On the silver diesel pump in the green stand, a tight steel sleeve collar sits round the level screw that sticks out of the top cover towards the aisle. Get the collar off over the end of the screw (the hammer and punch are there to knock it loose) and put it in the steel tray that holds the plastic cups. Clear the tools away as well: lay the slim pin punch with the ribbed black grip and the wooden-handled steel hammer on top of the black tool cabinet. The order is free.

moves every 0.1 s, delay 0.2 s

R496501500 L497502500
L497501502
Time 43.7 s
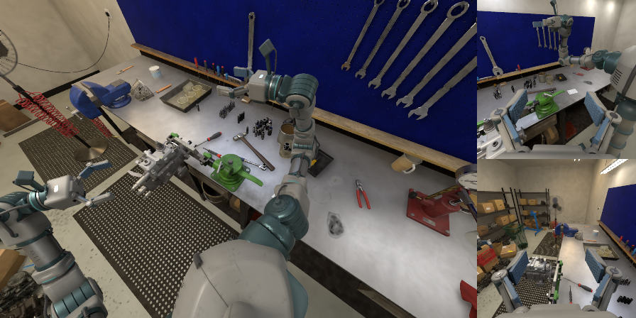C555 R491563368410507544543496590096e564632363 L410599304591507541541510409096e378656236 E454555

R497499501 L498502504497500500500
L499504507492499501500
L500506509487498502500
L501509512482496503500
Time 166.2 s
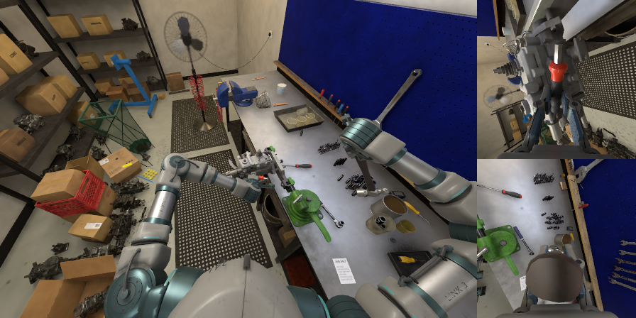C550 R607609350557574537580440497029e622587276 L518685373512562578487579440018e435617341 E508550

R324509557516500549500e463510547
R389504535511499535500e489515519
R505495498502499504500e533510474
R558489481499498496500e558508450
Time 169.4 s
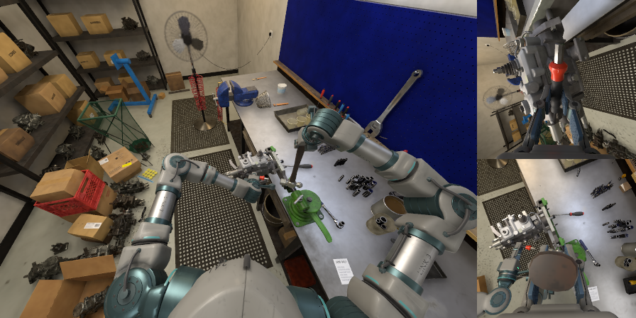C550 R563614365511585551599492492029e611589294 L519685373512562578487579440018e436617341 E508550

R604491470488500462500e542505443
R606490466487500459500e539508442
R568493477490501474500e529510455
R511497496496501494500e515507477
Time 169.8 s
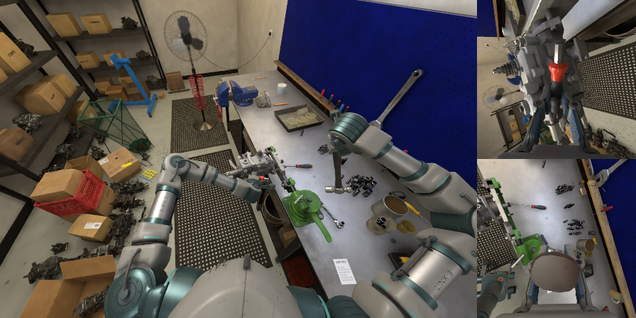C550 R599611355547578542586450496029e620589282 L520685372513562578488579439018e436617340 E508550

R428503524505501518500e491492510
R361507546512500535500e471487536
R327510555515500547500e464499545
R343508549515500547500e473514536
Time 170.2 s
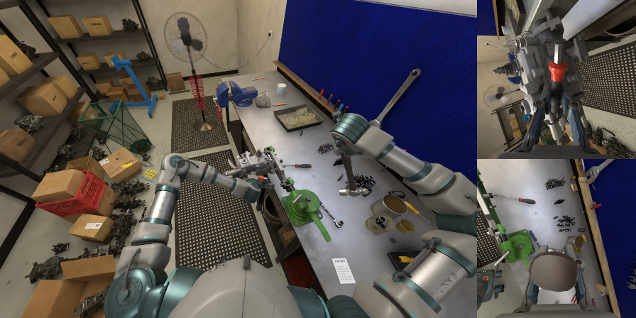C550 R590612357543580541589455494029e618587282 L517685373511562578488579440018e433617341 E508550

R445500517507499521500e511513496
R546493485498499493500e545505459
R559491480497499493500e551508454
R536499489497499495500e534507467
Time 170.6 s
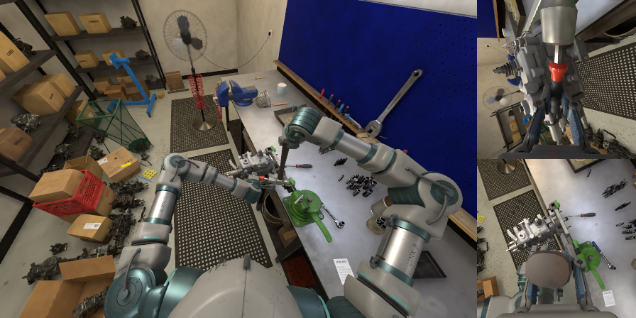C550 R552614368507585553600497491029e605586299 L521685371513562577488579439018e438617339 E509550

R544496489496499487500e531505465
R577492480492500475500e539505452
R604490469488500463500e541506444
R606490466487500459500e538509444
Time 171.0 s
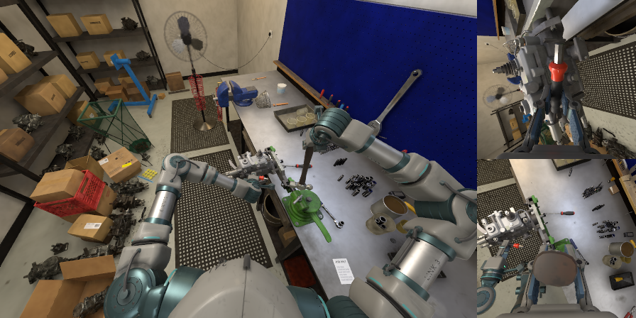C550 R575612361522585549598479493030e614587289 L519685372512562578488579439018e436617340 E508550

R568493477491501473500e529511456
R511497496497501494500e514508479
R429503524505501518500e492499513
R361508546511500535500e471496542
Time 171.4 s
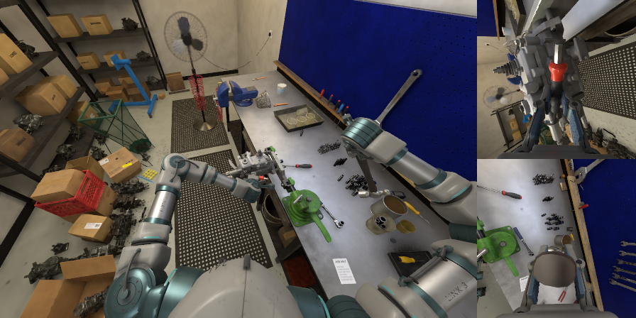C550 R610609351557573538579439498030e623587276 L518685373512562578487579440018e435617341 E508550

R326510556515500547500e464504549
R342508550515500547500e473515537
R445500517507499522500e512515496
R546493485499498495500e547507458
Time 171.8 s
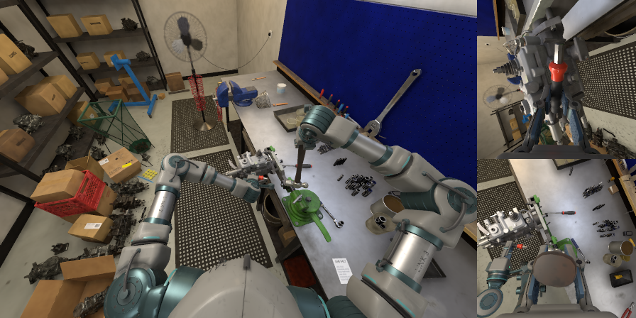C550 R554614367511586550599492491030e607585295 L519685372512562578488579439018e435617340 E508550

R560492481498499495500e552508453
R537497489498500495500e534507467
R544496489495499487500e531504465
R577493480492499475500e539504452
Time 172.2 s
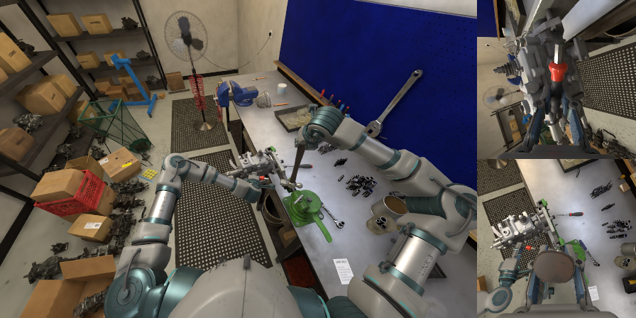C550 R563612365511585551599492491030e610587294 L519685373512562578487579440018e436617341 E508550

R604491470488500462500e542506444
R606490467487501459500e538510445
R568493477491501473500e529512457
R511497496497501493500e515505476
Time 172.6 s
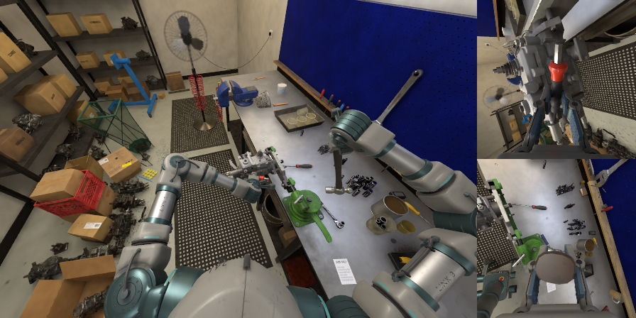C550 R598609355546578541587451496030e620587282 L520685372513562578488579439018e437617340 E508550

R429503524505500518500e491490508
R361508546511500535500e471488536
R326509555515500547500e463500547
R342508550515500547500e474514536
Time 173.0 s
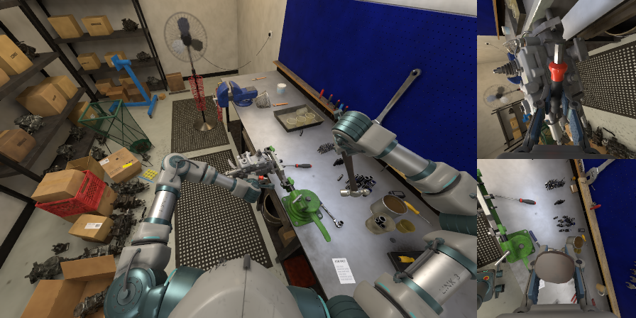C550 R590610357543580542589455495030e617585281 L518685373511562578488579440018e433617341 E508550

R445500517507499521500e512513496
R546493485498499494500e546507459
R560491480497499494500e551508454
R537497489498499495500e534507467
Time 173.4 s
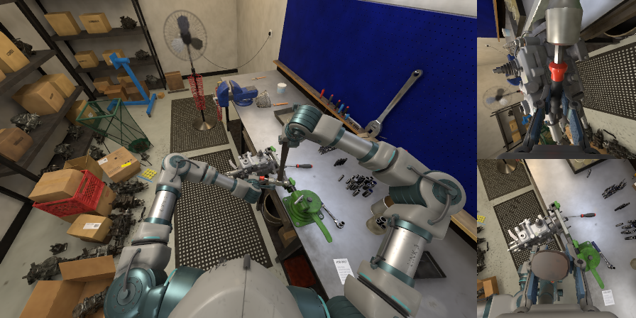C550 R552613368507585553600497491030e604585298 L521685371513562577488579439018e438617339 E509550

R544496489496499487500e531505465
R577493480492500474500e539506453 L495502503
R604491470488500462500e541507445
R607490467487500459500e538510445
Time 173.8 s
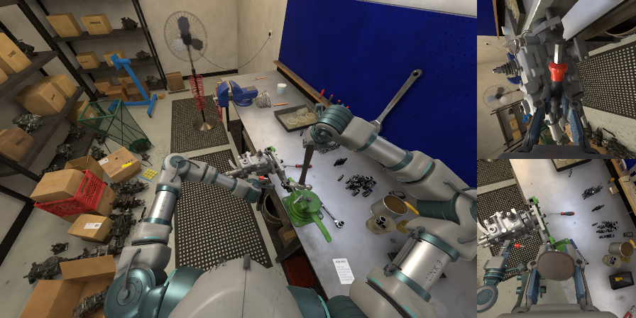C550 R575610361521585548598480493030e613585289 L519685372512562578488579439018e437617340 E508550

R568493477491501473500e529511457
R511497496497501493500
R428503524505501518500
R361508546511500535500e472496540
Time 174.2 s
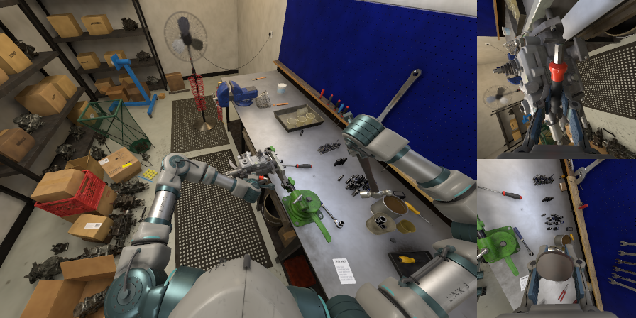C550 R609608351557573537579439498030e622586276 L518685373512562578488579440018e435617341 E508550

R326510556515500547500e464502547
R343507550515500547500e473514536
R445499517507499520500e511513497
R545492485498498493500e545506460
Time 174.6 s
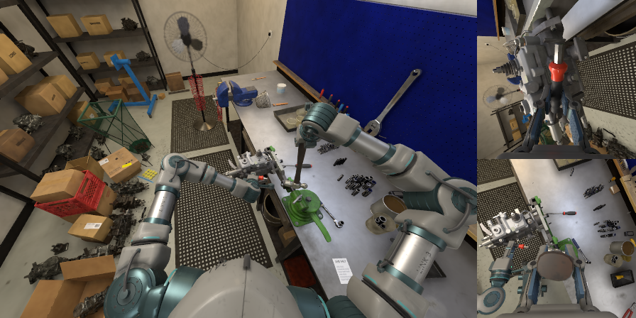C550 R554612367510586550599494491030e607583294 L519685372513562578488579439018e435617340 E508550

R560491480498499494500e552508454
R531499490498500497500e533509470
R502499501e519506482
Re517505483
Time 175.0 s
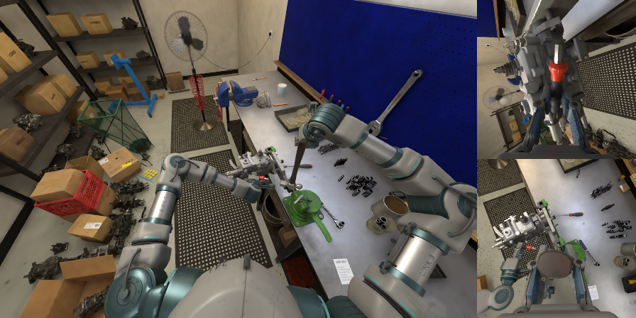C550 R562610365511585551599493491031e611586293 L520685372513562578488579440018e437617340 E509550

hold
hold
hold
hold
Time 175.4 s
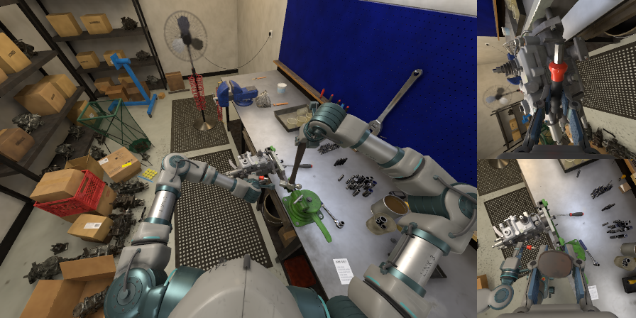C550 R562610365510585551599493492030e610585292 L519685372512562578488579439018e436617340 E508550

R540492493496500486500
R582485483491500472500
R610485472487500460500e539501447
R607488468487500459500e539506445
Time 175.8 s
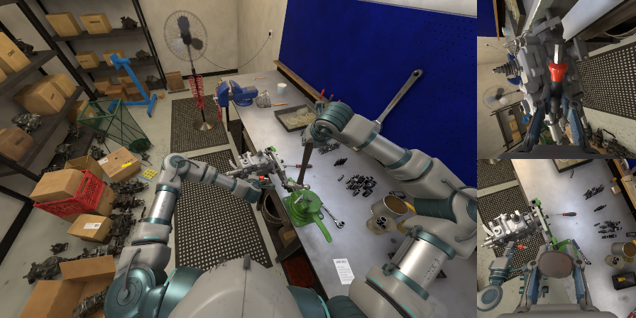C550 R574608362521585548598480492030e613585290 L520685372513562578488579439018e437617339 E508550

R567493478491500473500e530510458
R510497496497501493500e515504477
R428503524505501518500e491491507
R361507546511500535500e470488535
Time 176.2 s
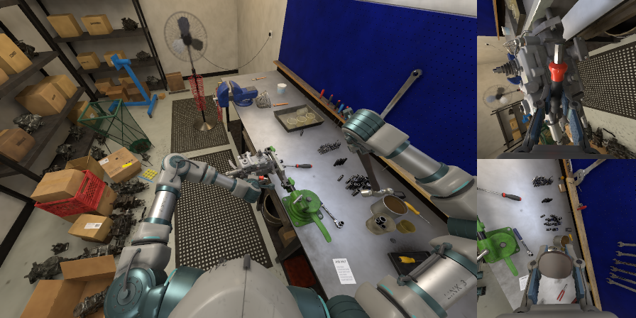C550 R609605353558573537579438498030e621585277 L518685373512562578488579439018e435617341 E508550

R326509556515500546500e463500545
R342507550515500546500e473513535
R445500517507499520500e511512497
R545492485498498494500e546506461
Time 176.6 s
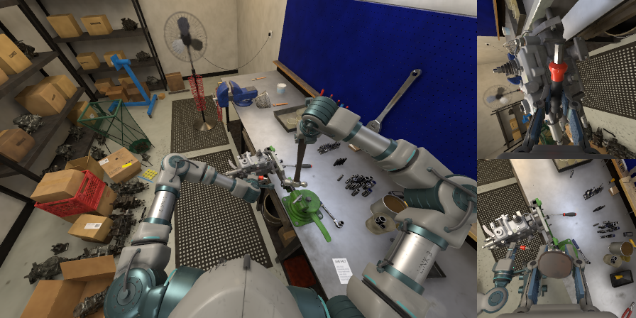C550 R553609369510586550599494491030e605580294 L519685373513562578488579440018e435617340 E508550

R560490480497499493500e552508456
R537497488498500495500e534508469
R543496489496499487500e532504466
R577493480492499474500e539504454 L495502503
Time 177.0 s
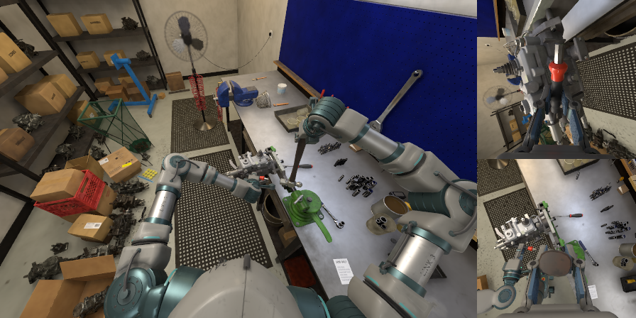C550 R562607366511585551599492492031e608582293 L519685373512562578487579440018e436617341 E508550

R604490470488500462500e542506446
R606490466487501459500e540511446
R568493478491501473500e530511459
R511498496497501494500e516508479
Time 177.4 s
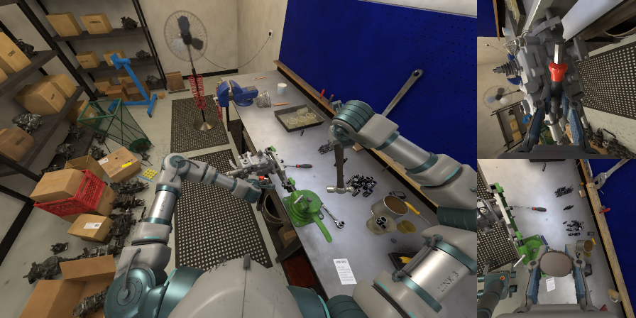C550 R598604356547578541587451496031e617581282 L519685372513562578487579440018e437617340 E508550

R428503524505500518500e493500512
R361507546511500535500e471496539
R327509556514500546500e463503547
R343508549514500544500e472514537
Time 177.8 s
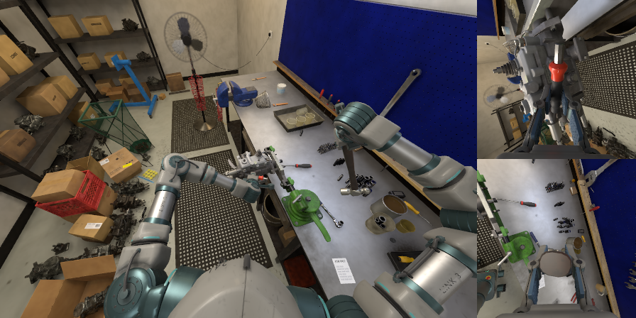C550 R589605359541581542590457495031e615581282 L517685373511562578488579440018e433617341 E508550

R444500517506499518500e509511498
R544492485499499493500e545505461
R560491480498499493500e552507456
R537497489497499495500e535507469
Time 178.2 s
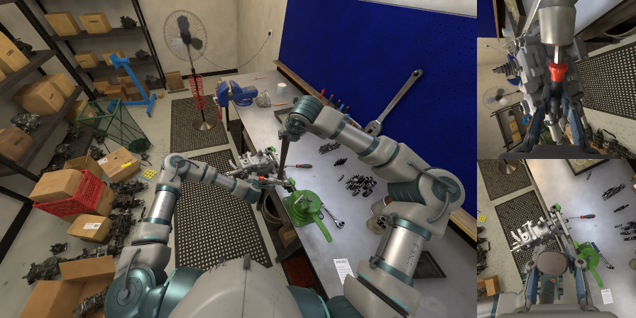C550 R551607370507585552600497491031e601582299 L521685371513562577488578439018e438617339 E509550

R543496489495499487500e531504467
R577493480492500474500e540505454
R605490469488500462500e543506446
R607490466487500459500e540509445
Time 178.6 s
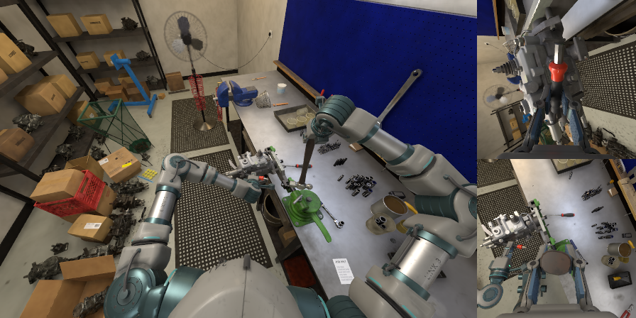C550 R574605363521585548598480493031e611582290 L519685372512562578488579439018e436617340 E508550

R568493478491501473500e530510458
R510497497497501493500e515504477
R428503524505501518500e491491507
R361508545511500535500e471489534
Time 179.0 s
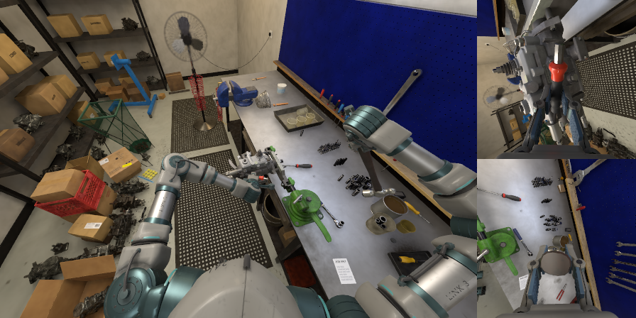C550 R609602353558573537579438498031e620583277 L518685373512562578487579440018e435617341 E508550

R327509555515500545500e464500545
R342507550515500544500e472512536
R445500517506499518500e509511498
R543492485498498494500e546506461
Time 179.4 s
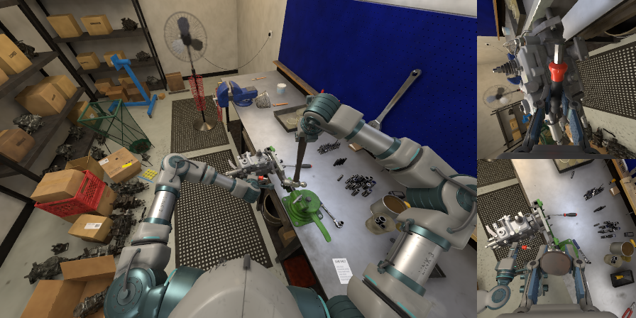C550 R553607369509586551599495491031e605579294 L519685372513562578488579439018e435618340 E508550

R560491481498499495500e554508455
R530498491
R502499502
hold
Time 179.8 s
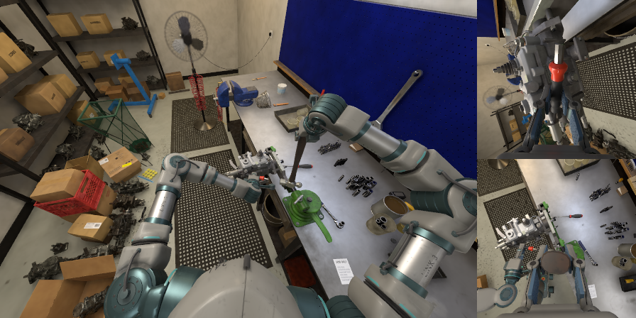C550 R562605366511585551599492492031e607580293 L519685373512562578487579440018e436617341 E508550

hold
hold
hold
hold
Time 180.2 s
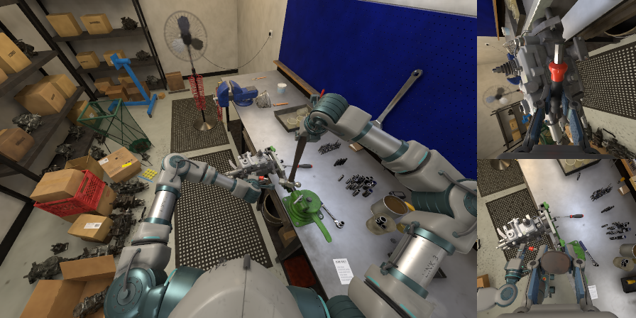C550 R561605367510585551599494492031e608580292 L519685372512562578488579439018e436617340 E508550

R507488499501500500500
R516476497503500502500
R528468497504500504500
R536468501504500504500
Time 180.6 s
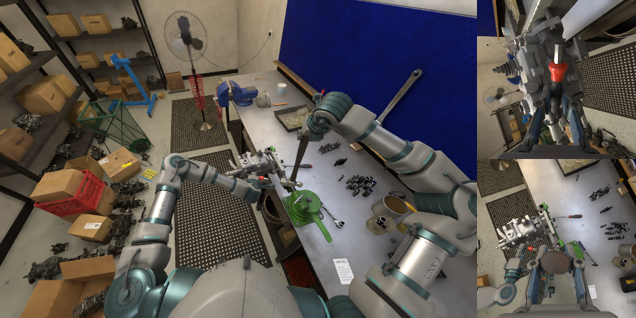C550 R564602366510585552599494492031e609580290 L519685372512562578488579439018e436617340 E508550

R544479511504500502500
R546492522503500501500
R547503528
R546505530
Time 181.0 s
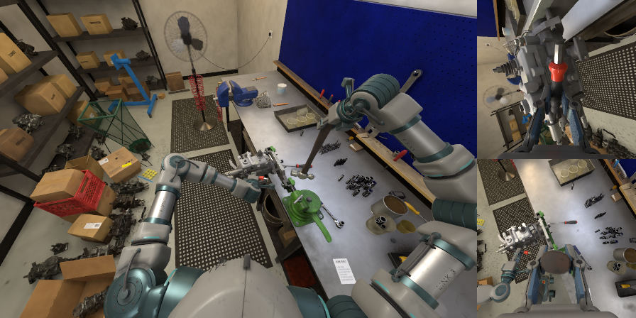C550 R581592368506582556600499492031e615581284 L519685372513562578488579440018e436617340 E508550

R546506530e514514488
R545505529e511512491
R545507529e507511496
R543511529e504511499
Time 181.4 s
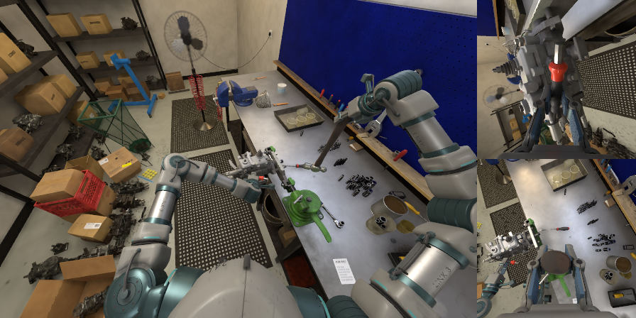C550 R602595380505583556600499492031e616585285 L519685372512562578488579439018e436617340 E508550

R537523526
R529534520
R517546512
R506552506
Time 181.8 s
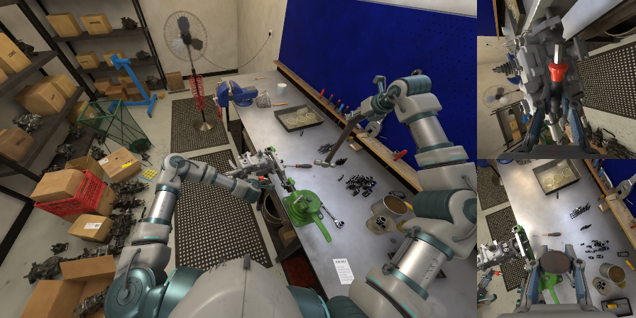C550 R620603391505583556600499492031e614588290 L519685372512562578488579439018e436617340 E508550

R499555502
R496554501499500501500
R496552500
R497549500499500500504
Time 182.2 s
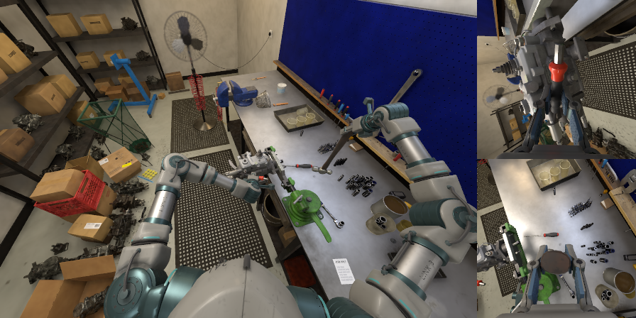C550 R624626393505582557600499492031e619599288 L519685372512562578488579439018e435617340 E508550

R498546500
R497542501e512518485
R497532501e510512487
R497520500
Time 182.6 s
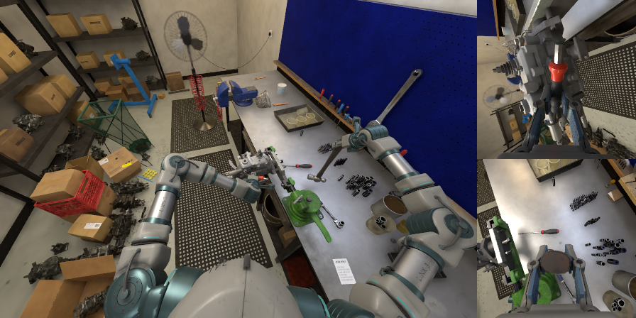C550 R624647393505582557600500492031e623608286 L519685372512562578488579439018e435617340 E508550

R498515500
R498514501
R497516501499500500500
R497521500498500500500
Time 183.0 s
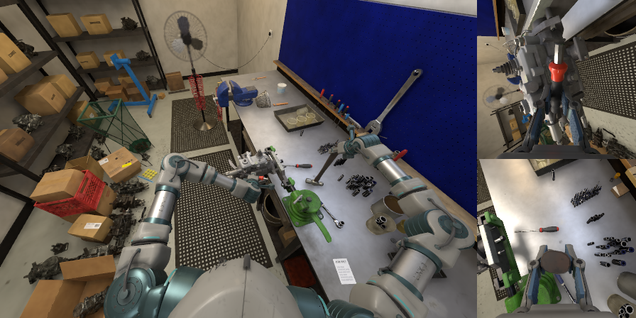C550 R624656393505582557600499492031e623611285 L519685372512562578488579439018e435617340 E508550

R499528501497500501500
R500534502496500501500
R501534503496501501500
R500537503
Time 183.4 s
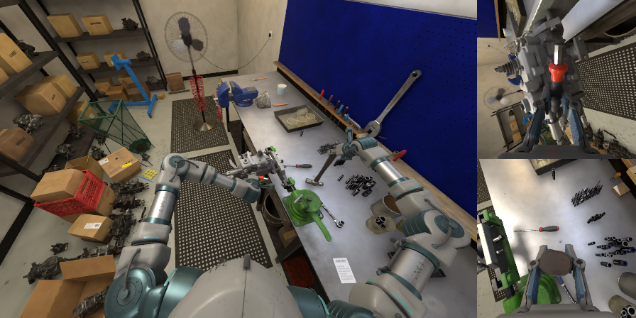C550 R625658394506582557600499492031e625613288 L520684373513561578487579440018e437617342 E508550

R500534502496500501500
R499535502495499501500
R499533502
R501529501496500500490
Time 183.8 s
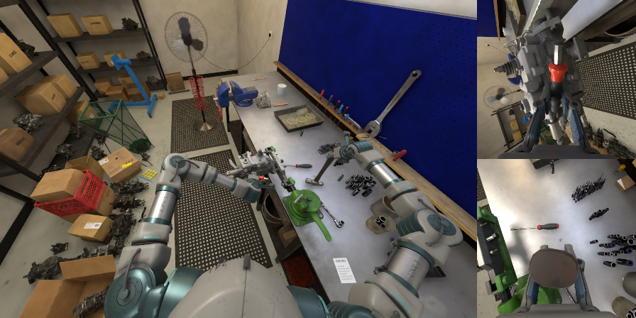C550 R625666394505583555600499492029e624616289 L520684373513561578487579440018e437618342 E508550

R500515501
R498502500
R498481501
R498458502
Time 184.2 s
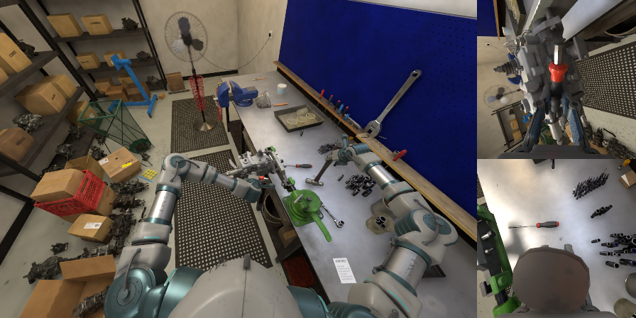C550 R625670394505584554600500492028e623617289 L520684373512561578487579440018e437617341 E508550

R496441501
R495439499e506476489
R495440500
R496442502
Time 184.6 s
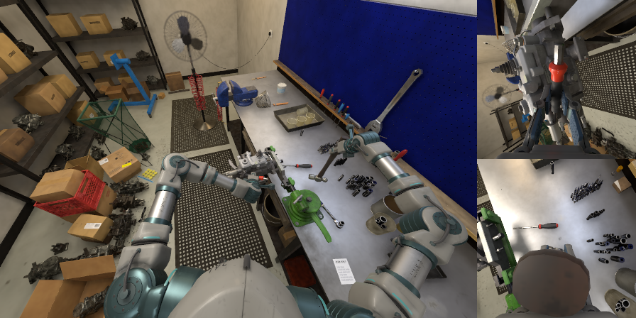C550 R624653392505585552600499492028e622611287 L519685372511562578488578439018e436617340 E508550

R496443502
R494444500
R486447494
R476454488
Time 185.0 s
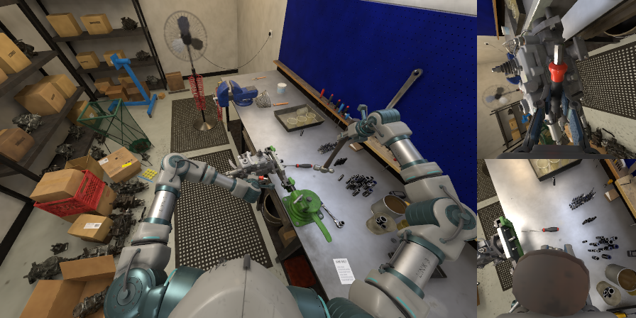C550 R624628392505585552600499492028e619600289 L519684372512562578488578439018e435617340 E508550

R465467481500500499500
R458479475
R453488472499500498500
R452492472e518497473
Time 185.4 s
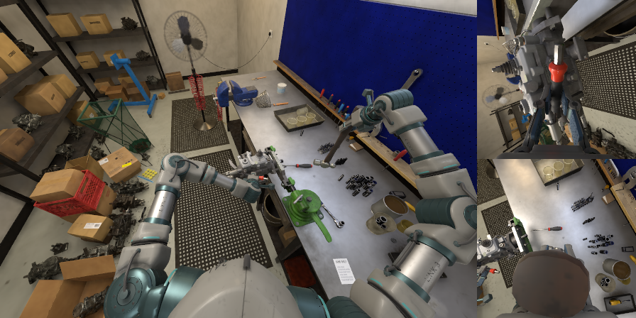C550 R613611385506585552600498491028e617592288 L519684372512562578488578439018e435617340 E508550

R452494472499499498500e516497475
R451493471499499498500e513497478
R451494471498500498500e510496481
R452495474
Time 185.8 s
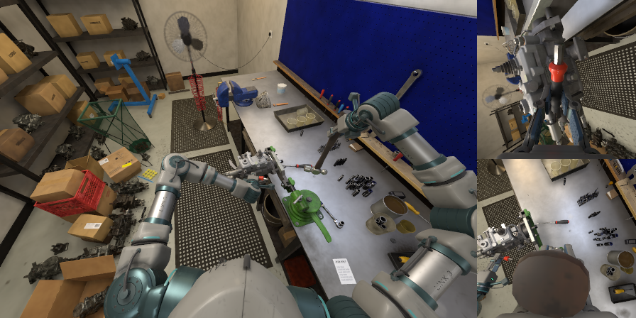C550 R594607372508585552600495492028e620589283 L519685372512562578488578439018e435618340 E508550

R454504481499500499500
R457514489499500498500
R464522498
R470526505
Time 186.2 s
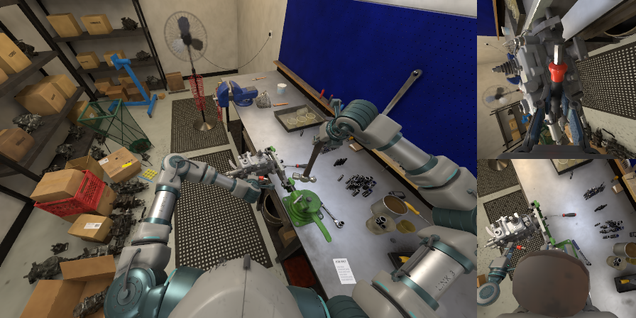C550 R575607362510585552599494492028e618585283 L519685372512562578488579439018e436618340 E508550

R477524507
R483518506
R490509504
hold
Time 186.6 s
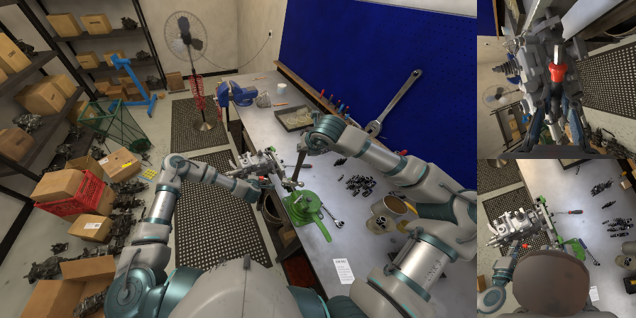C550 R564618362510585552599493492028e614587289 L519685372512562578488578439018e436618340 E508550

hold
hold
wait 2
R497499502
hold
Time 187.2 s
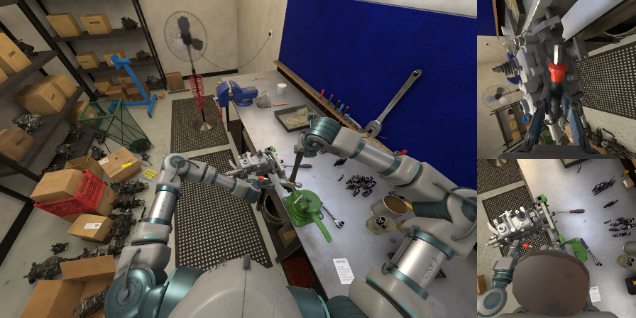C550 R563619363510585551599493492028e614587290 L519685372512562578488578439018e436618340 E508550

hold
R498499502
hold
R505498500499500497500
R538495489496500486500e527501466
